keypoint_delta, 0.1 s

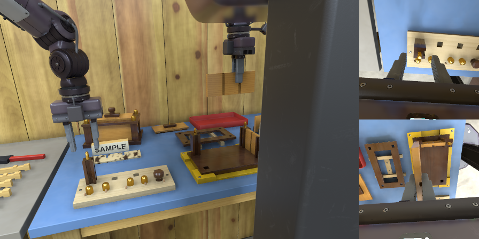R 179 91 718, 1 100 1, 26 0 -97, 9. L -256 225 542, 1 100 0, 97 -1 25, 46. Base. Camera 351, -1 29 96, 100 4 0

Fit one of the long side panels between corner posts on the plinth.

R472525492501499491497499508 L500500500499501501499500501 B500500500
